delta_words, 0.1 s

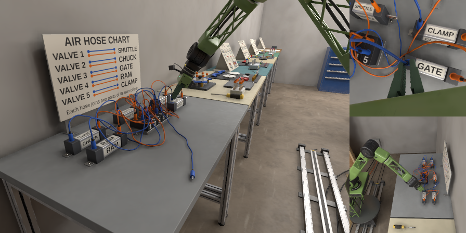R -9 306 995, -50 87 -2, -5 0 100, 11. Base. Camera 371, 0 37 93, 100 -1 0

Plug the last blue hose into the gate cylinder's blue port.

R left 1 down 7 close 11 B500500500
